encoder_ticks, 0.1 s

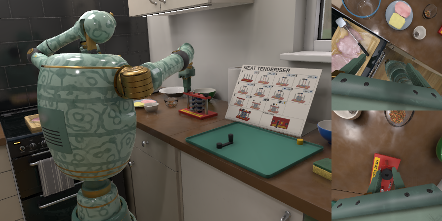R joints 106 -2 -99 32 -115 113 79, 631 -63 128, 0 0 -100, 99 14 0, 29. L joints 166 77 -116 131 159 -127 99, 336 330 284, 29 0 -96, 0 -100 0, 110. Torso joints 319. Base. Camera -626 -937 446, 74 61 -27, 62 -78 -6
3255,2023,925,2415,743,3330,2945,29,3936,2925,732,3536,3858,607,3169,110,319,0,0,2048

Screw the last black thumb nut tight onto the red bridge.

3251,2023,941,2411,723,3337,3257,19,3936,2925,732,3536,3858,607,3169,110,319,0,0,2048
